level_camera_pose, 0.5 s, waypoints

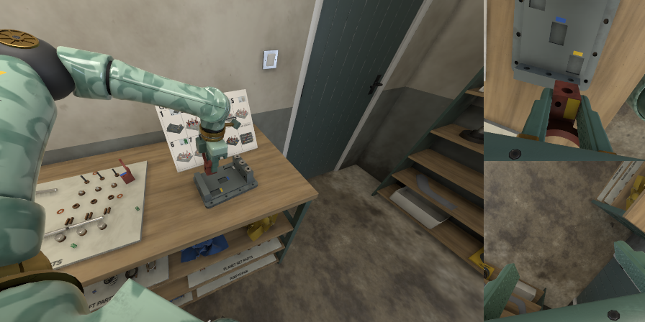R 509 46 210, 0 100 0, -93 0 36, 110. L -99 365 392, -14 99 5, 48 12 -87, 28. Base. Camera 527, 0 66 75, 100 0 0
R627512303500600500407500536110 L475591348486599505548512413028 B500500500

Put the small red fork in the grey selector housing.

L476607347486599505548512413000
